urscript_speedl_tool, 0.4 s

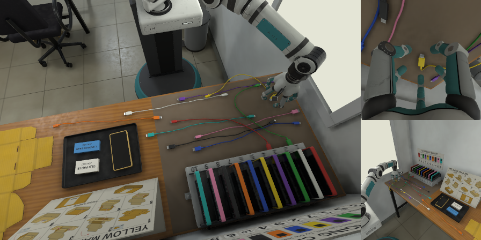R 420 740 428, 1 100 5, 12 -5 99, 74, tips 0 -45 146, 43 -14 146, 26 36 147, -26 36 147, -42 -14 146. Base. Camera 1599, -2 92 39, 100 2 0

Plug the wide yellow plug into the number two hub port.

speedl(in_tool([-0.003, 0.014, -0.031, -0.08, 0.00, 0.12]), a=5)
rq_move(135)
set_thumb([0.000, 0.000, 0.000])
set_index([0.000, 0.000, 0.000])
set_middle([0.000, 0.000, 0.000])
set_ring([0.000, 0.000, 0.000])
set_little([0.000, 0.000, 0.000])
set_base([0.000, 0.000, 0.000])
